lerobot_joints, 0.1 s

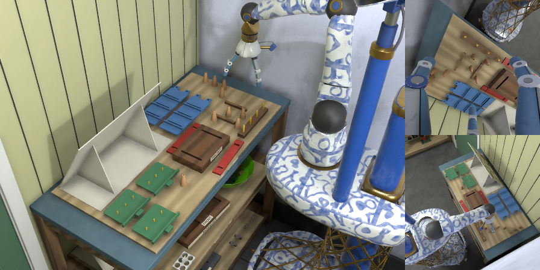R joints -103 -29 -112 106 -30 65 -89, 438 -178 229, 0 0 -100, 0 100 0, 142, tips 0 -82 147, 71 41 147, -71 41 147. Torso joints 581. Base. Camera -196 1243 1290, 38 -64 -67, -86 -51 0
{"j1.pos": -102.6, "j2.pos": -29.3, "j3.pos": -112.2, "j4.pos": 106.2, "j5.pos": -30.0, "j6.pos": 65.1, "j7.pos": -88.9, "grip.pos": 100, "thumb_x.pos": 0.0, "thumb_y.pos": -81.8, "thumb_z.pos": 146.7, "index_x.pos": 70.8, "index_y.pos": 40.8, "index_z.pos": 146.7, "middle_x.pos": -70.7, "middle_y.pos": 40.8, "middle_z.pos": 146.7, "t1.pos": 581.1, "forward.pos": 0.0, "left.pos": 0.0, "turn_left.pos": 0.0}

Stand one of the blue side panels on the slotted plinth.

{"j1.pos": -102.4, "j2.pos": -29.0, "j3.pos": -112.0, "j4.pos": 106.4, "j5.pos": -29.9, "j6.pos": 64.9, "j7.pos": -88.8, "grip.pos": 100, "thumb_x.pos": 0.0, "thumb_y.pos": -81.8, "thumb_z.pos": 146.7, "index_x.pos": 70.7, "index_y.pos": 40.8, "index_z.pos": 146.8, "middle_x.pos": -70.7, "middle_y.pos": 40.8, "middle_z.pos": 146.8, "t1.pos": 581.1, "forward.pos": 19.5, "left.pos": -44.4, "turn_left.pos": -0.9}
